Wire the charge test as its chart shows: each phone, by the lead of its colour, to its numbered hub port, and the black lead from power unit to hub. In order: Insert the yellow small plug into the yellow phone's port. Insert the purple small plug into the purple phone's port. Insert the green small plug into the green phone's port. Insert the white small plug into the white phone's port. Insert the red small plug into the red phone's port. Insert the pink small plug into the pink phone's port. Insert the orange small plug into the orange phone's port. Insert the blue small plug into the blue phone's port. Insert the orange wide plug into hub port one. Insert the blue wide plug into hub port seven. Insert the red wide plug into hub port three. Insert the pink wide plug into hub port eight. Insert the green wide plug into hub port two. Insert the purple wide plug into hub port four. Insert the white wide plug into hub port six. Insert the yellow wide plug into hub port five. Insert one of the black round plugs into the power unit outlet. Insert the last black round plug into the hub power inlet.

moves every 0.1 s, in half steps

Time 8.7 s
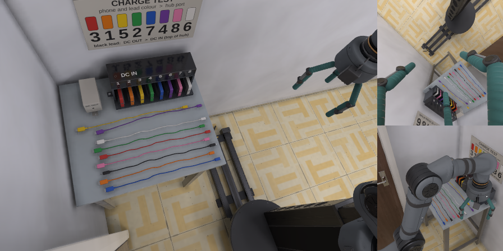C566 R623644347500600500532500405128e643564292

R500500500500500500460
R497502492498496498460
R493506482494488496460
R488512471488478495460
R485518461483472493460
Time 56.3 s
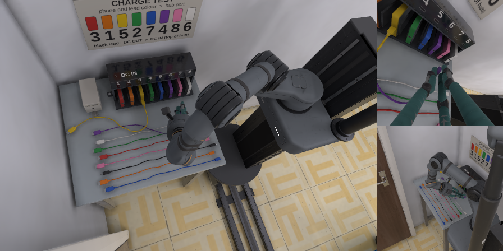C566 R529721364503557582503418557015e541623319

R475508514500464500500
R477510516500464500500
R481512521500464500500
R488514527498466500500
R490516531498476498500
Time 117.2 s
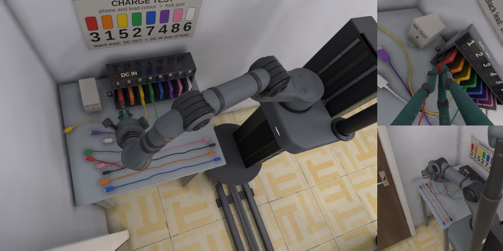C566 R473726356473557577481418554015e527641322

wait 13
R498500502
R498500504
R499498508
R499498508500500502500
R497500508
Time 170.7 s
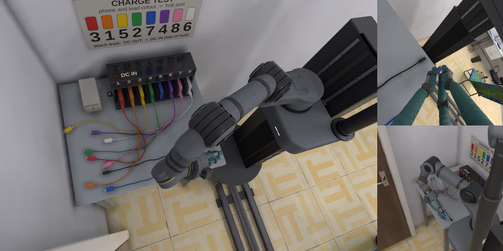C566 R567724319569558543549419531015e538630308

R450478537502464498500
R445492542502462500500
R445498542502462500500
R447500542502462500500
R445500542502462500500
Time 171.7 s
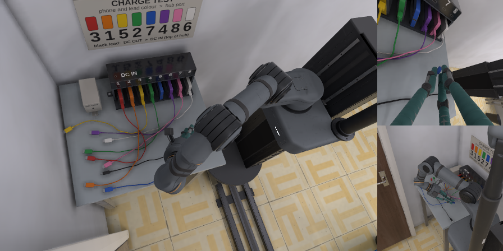C566 R538721341525558578518418555015e540628306

R447498544500462500500
R447498544500462500500
R447500546500464500500
R449502546500464502500
R451504547500464502500
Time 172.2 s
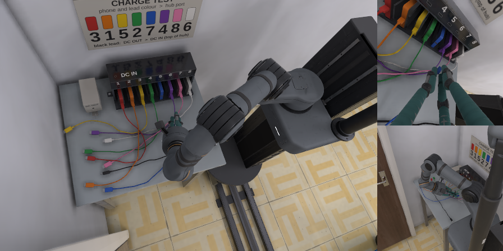C566 R523721353497558582498418558015e541624310

R453506551500462500500
R460514557500462500500
R470520558500466500500
R481522549500478500500
R486520537500490500500e494516530
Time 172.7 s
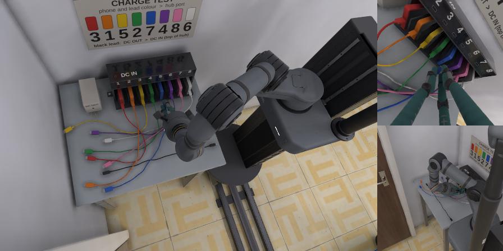C566 R514725367473558577481418555015e540624318

R493512520
R499504508
hold
hold
hold
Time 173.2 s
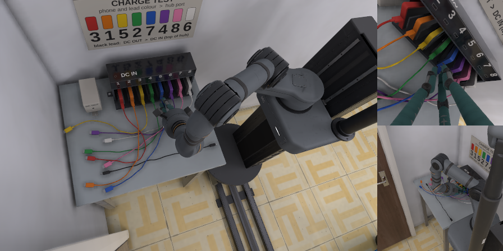C566 R513727369472558577480418554015e540626321

hold
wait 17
R500500502
R498500504
R498498506500500502500
R499498508
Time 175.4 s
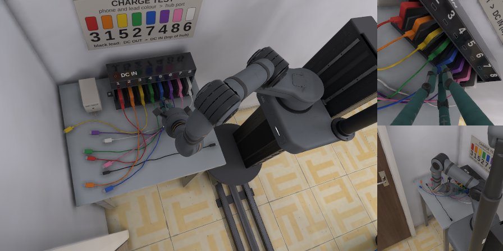C566 R512727370472558577481418554015e539626321

R499498508
R497500508
R497500510
R497500512
R497500510
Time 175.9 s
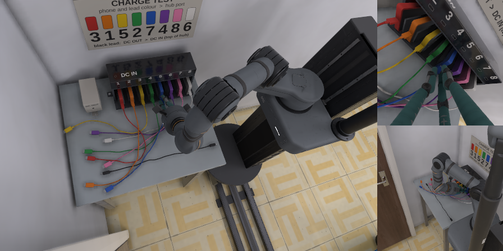C566 R512726373471558577481418554015e539625323

R497500512
R497500514502500502500
R495500516
R495500520
R493500522
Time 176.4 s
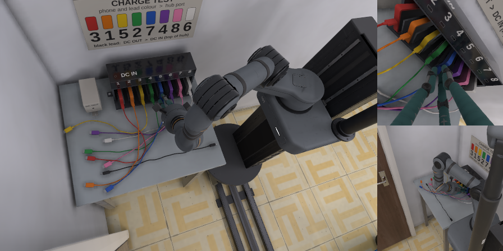C566 R511726374471558576481418554015e538625325

R498500502500500500500
R500502502
R500502502
hold
hold
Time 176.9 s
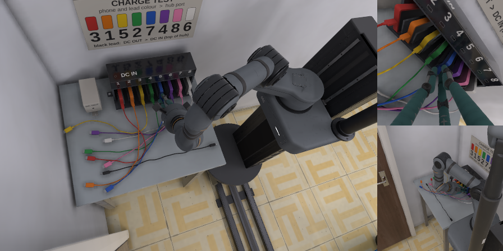C566 R511726374471558576481418554015e538625324

hold
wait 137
R500500504502502500510
R500500504502502500508
hold
hold
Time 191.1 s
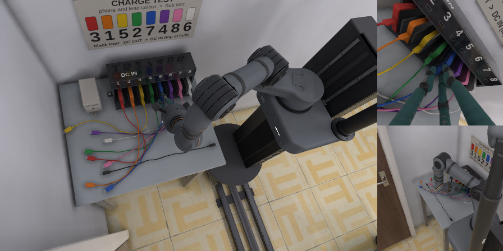C566 R511726374471557577481418554023e538625324

R503496492500498500500
R510482473500496500500
R519466449500490500506
R527454428500480500500
R532450416500474500500
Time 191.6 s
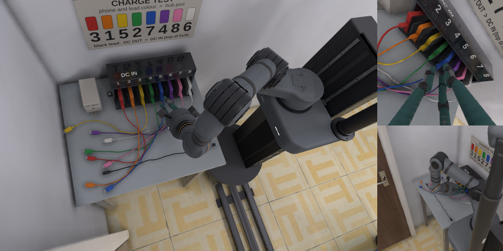C566 R515720364465557574477418553028e546619317

R534448414502472500500
R534450412502472500500
R532450412502472500500
R534450412502472500500
R534450412500470500500
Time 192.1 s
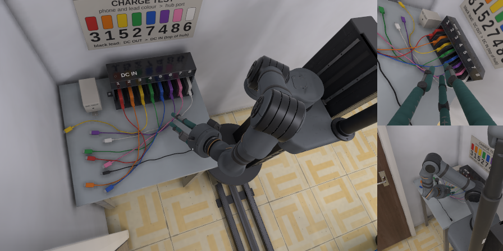C566 R525706340446557562463418544029e568605306

R529454420500474500500
R520466441502480500500
R512480463502488500500
R505492486
hold
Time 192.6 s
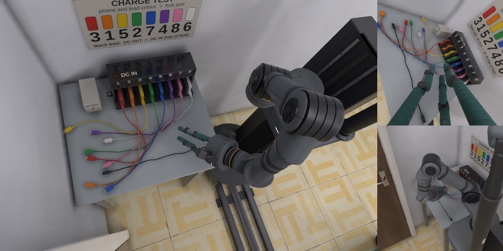C566 R530698326437557552457418537029e579599304

hold
hold
R500502498498500498500
R500508496494504498500
R497516492486508499500
R497524482478514499500
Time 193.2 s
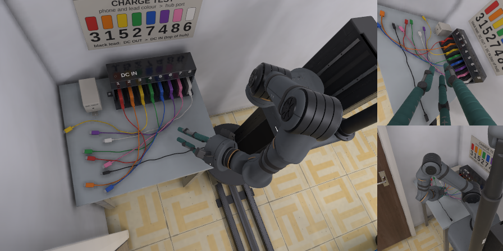C566 R530699326438559552457419541029e578599305

R496528472470518498500
R494532464462524499500
R489536453452528499500
R484534443444534498500
R477530431438540498500
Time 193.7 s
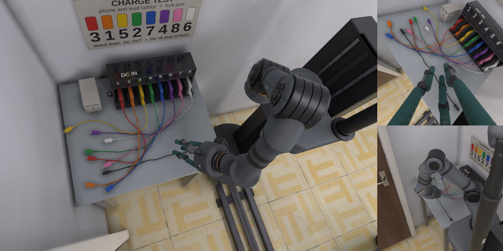C566 R528708314450578538472444578029e572597311

R468522418432548499500
R460510408426554499500
R452498409424560499500
R448490415426566497500e466490538
R451486423427572493500e468490526
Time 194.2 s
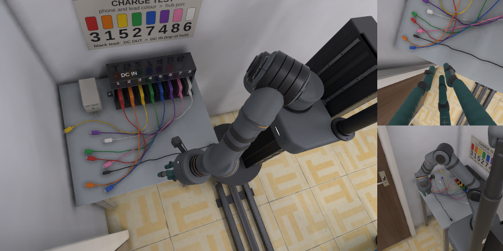C566 R517710292462593502522506597029e563596322

R459490433433576488500e471492514
R470498448439580482500e472496506
R483506459444584478500e476500496
R488510467448588475500e479502487
R490510471450592473500e481502483
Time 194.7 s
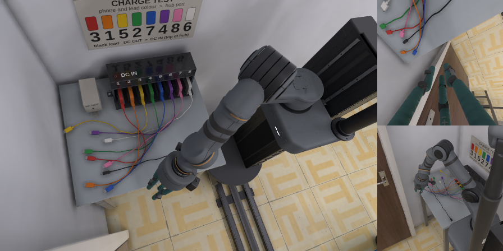C566 R509711278469592477584538539029e556595322

R486506473450594473500e485502485
R481502479450594473500e487502485
R477498486450594473500e489502487
R473494490450596475500e495500486
R468490496450596477500e497502488
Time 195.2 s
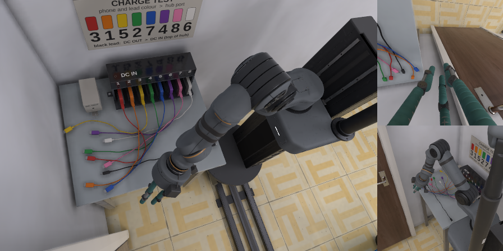C566 R504711272465586463582510444029e552596318

R464488506450594479500e499502490
R465486516450592479500e503502492
R468484526451588483500e506502494
R468482534451584487500e508502495
R471484542453580489500e510502495
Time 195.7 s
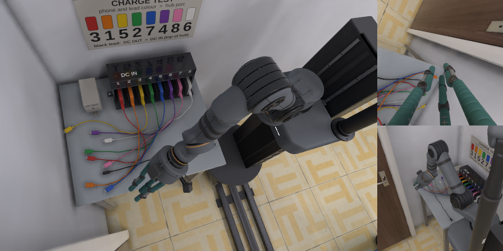C566 R495707277447576462512462408029e553596316

R475484548455578491500e510504495
R480482553458574495500e512502497
R484482557460566497500e514506501
R488484557462562499500
R494486557466556500500
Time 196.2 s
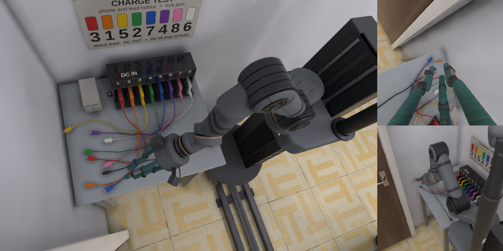C566 R489702292430566474456431442029e556596317

R496486556470550502500
R500486554472544504500e512506503
R501488546476538504500e518502503
R505490540480532503500
R502492534484526505500
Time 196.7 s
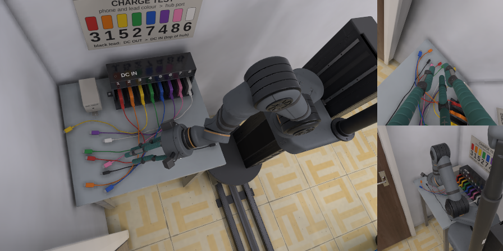C566 R489699305421560487443420482029e559597318

R502494528488520503500
R503496520492514503500
R503496510496508502500
R500498504498504500500
hold
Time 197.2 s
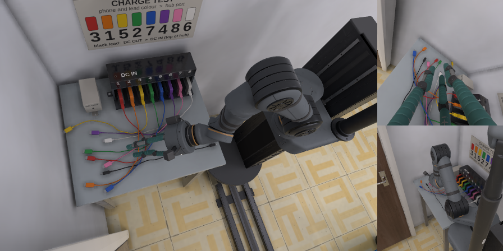C566 R490698310418557492443418495029e560597318

hold
hold
R481508491
R459518483
R434528476
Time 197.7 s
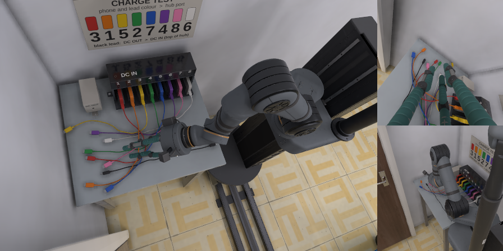C566 R486699308418557493443418495029e557599317

R422534469
R416536468
R416534466
R416534468
R418536467
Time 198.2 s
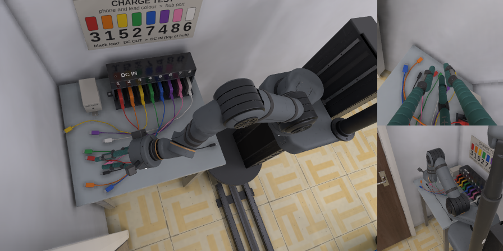C566 R465708300419558493443418495029e545612313

R422544469
R432552473
R457550483
R483542493
R498524498
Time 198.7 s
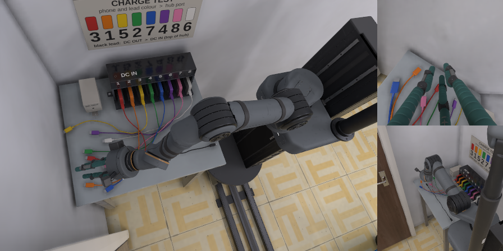C566 R449720294419558493442418495029e537628311

hold
hold
hold
R503512490
R505522480500502500500
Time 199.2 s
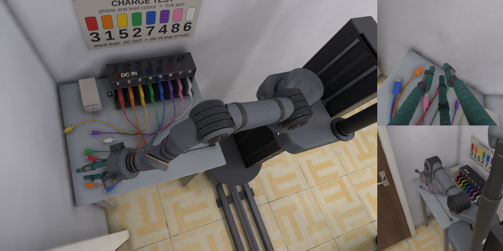C566 R449724292419558492443418495029e537630310

R506526474
R506526476502502502500
R508530475
R510534475500502500500
R511530481
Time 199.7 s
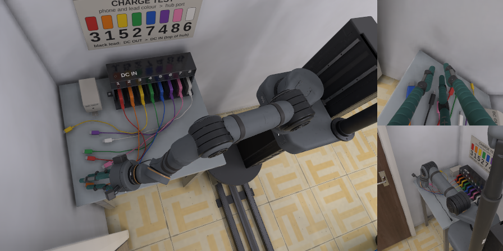C566 R451732285418557494443418496029e538638304

R509522489500502500500
R506510496
R502504498
hold
hold
hold
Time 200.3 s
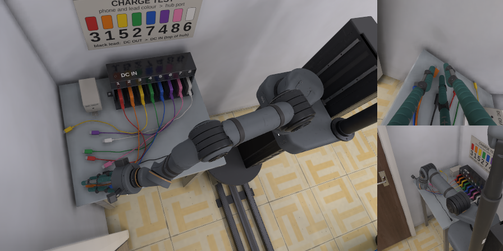C566 R452734284418557495443418496029e539641302

R504500500
R508504499
R506508498
R500510500
R498510500
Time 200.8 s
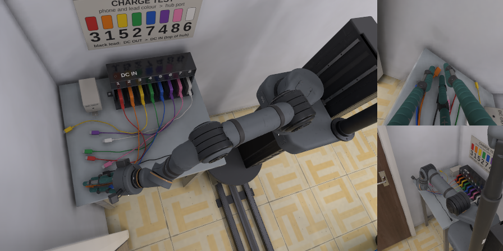C566 R453736284418557495443418496029e539642302

R500510500
R502510500
R500510500
R500500500
hold
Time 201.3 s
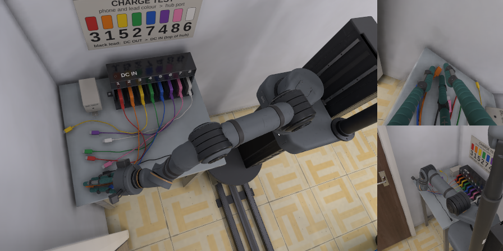C566 R453737284418557495443418496029e539643302

hold
hold
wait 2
R502500500
hold
R502502500
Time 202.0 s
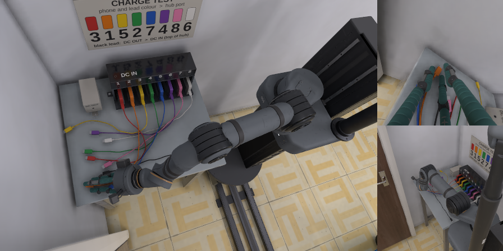C566 R453737284418557495443418496029e539643301

R500506500500500498471
hold
R500508502
R500506504500500500500
hold
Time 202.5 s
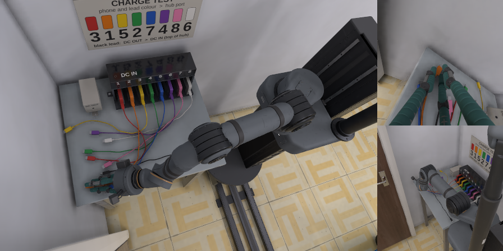C566 R454738284418557494443418496020e539643302

hold
hold
hold
hold
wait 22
R500480502500506500500
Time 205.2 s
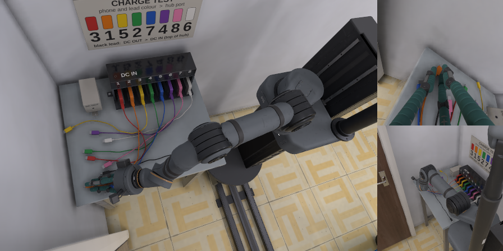C566 R454738284418557495443418497019e539644302

R500452500500512500500
R500420498502522500500
R502406504502532500500
R509410519500538500500
R517422543500540500500
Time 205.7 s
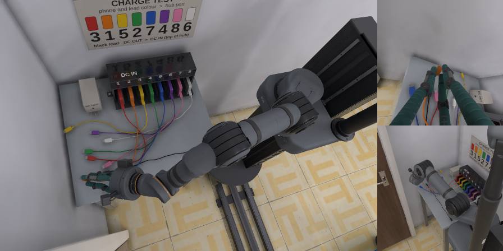C566 R455716287420558515444418512019e545630297

R525448569502538500500
R528470584502538500500
R528482592502540502500
R530486592502540500500
R530486594502540500500
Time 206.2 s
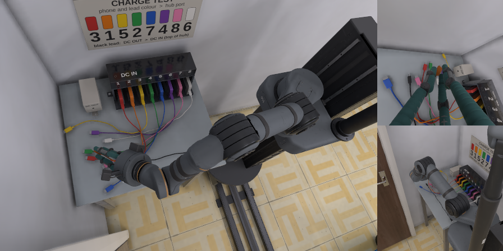C566 R462709310430558541451418530019e547622299

R530486594502540500500
R528486594502538500500
R528486594502538500500
R528486594502540500500
R528486594502540500500
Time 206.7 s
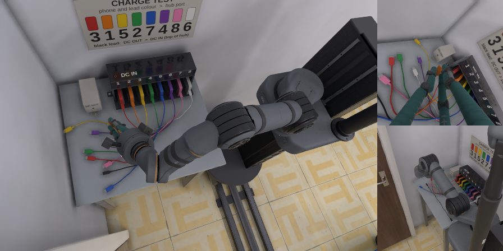C566 R468706332446557561463418543019e545620305

R527490596502538500500
R523494597502538500500
R510504596500538500500
R498516592500536500500
R489522573500524500500
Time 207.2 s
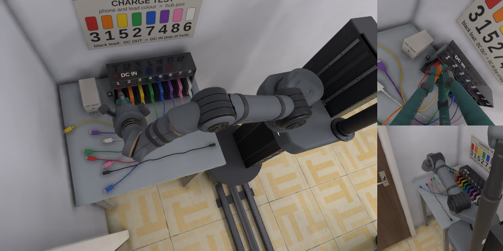C566 R472706360473557577481418554019e536625316

R487520547500510500500
R493510520
hold
R500500500
hold
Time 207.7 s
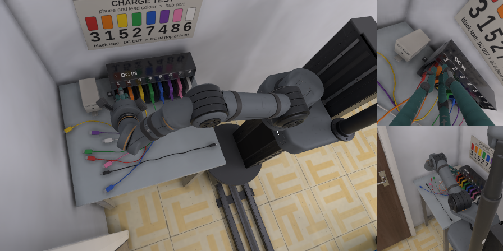C566 R470709364474557578482418555019e533628319

hold
hold
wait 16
R498500500
R496500504
R495500508
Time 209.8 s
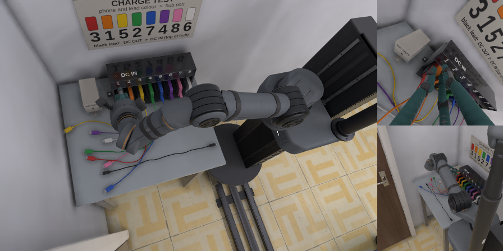C566 R470709365474557578482418555019e533628320

R495502508498498502500
R495502508
R497500508
R497498510
R497498510
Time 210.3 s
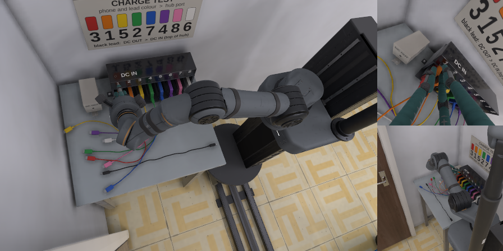C566 R469709367473558577483418555019e532628321

R497500510
R497500510
R495500514
R493500518
R493500520
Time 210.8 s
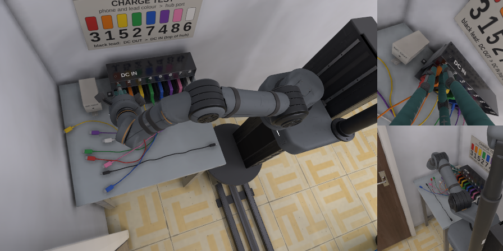C566 R469709368474559577482419556019e532627323

R491500523
R491500523
R490500527
R490500531
R490502531
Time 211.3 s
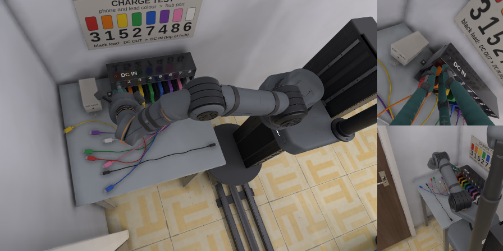C566 R468709370473559576482419556019e531627324

R498502502500500500500
R498502502502500500500
R498502504
hold
hold
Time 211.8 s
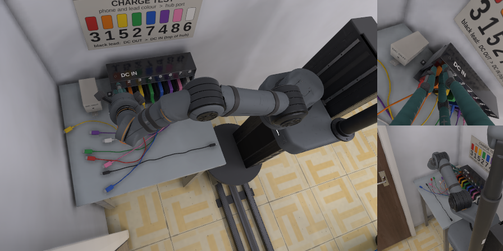C566 R468709370473558577482419556019e531627324

hold
hold
hold
hold
hold
hold
hold
hold
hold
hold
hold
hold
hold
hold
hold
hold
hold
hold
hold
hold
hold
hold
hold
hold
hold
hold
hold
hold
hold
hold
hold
R498500504
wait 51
R498500504502500502510
R498500504502500502509
hold
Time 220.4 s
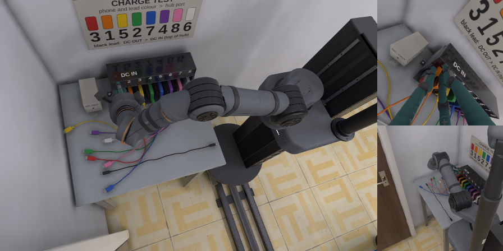C566 R468709370473558577482418555026e531628323

hold
R500500502
R503492488
R508482471500496500500
R505476454500482500500
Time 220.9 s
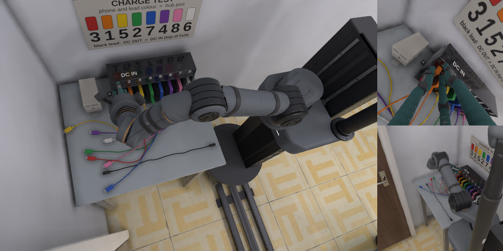C566 R468707368473558577482418555028e533626322

R501478448500470500500
R494484446500464500500
R488488447500464498500
R482492447500464498500
R481494449500464500500
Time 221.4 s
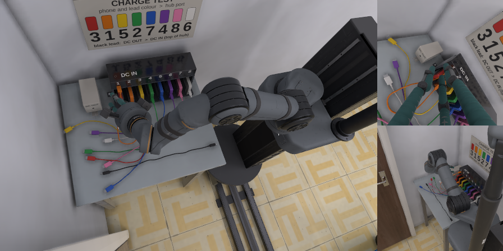C566 R466702353449558564465418546028e541616317

R481494449500462500500
R481494449500462500500
R482496447500462500500
R484498447500464500500
R486500447500464500500
